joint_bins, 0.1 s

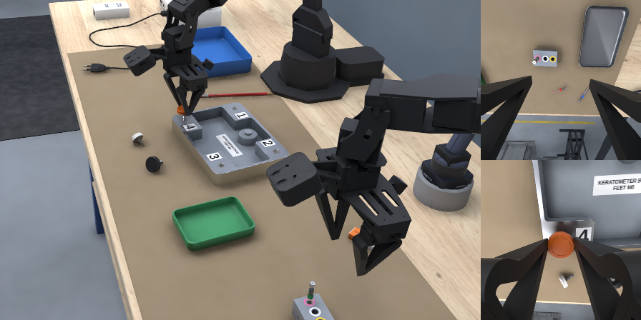R joints 22 10 110 0 61 14, 403 -327 912, 0 1 -100, -15 99 1, 29. L joints 39 2 96 -3 82 40, 354 245 1032, 4 3 -100, -1 100 3, 66. Camera 686 709 1552, -30 -76 -58, -94 33 5

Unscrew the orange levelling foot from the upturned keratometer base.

128 128 128 128 128 82 72 128 128 128 128 128 128 255
